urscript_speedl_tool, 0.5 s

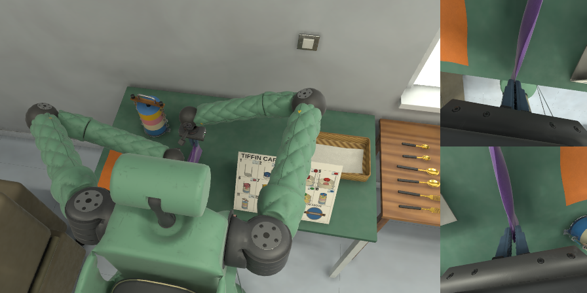R -186 1525 925, 0 100 0, -97 0 25, 9. L -241 1524 727, 0 100 0, 97 0 -25, 2. Base. Camera 1672, -4 86 51, 100 5 0

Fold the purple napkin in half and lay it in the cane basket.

speedl(in_tool([0.002, 0.043, 0.039, 0.00, 0.00, 0.00]), a=5) # right
rq_move(239) # right
speedl(in_tool([-0.003, -0.043, 0.039, 0.00, 0.00, 0.00]), a=5) # left
rq_move(244) # left
set_base([0.000, 0.000, 0.000])
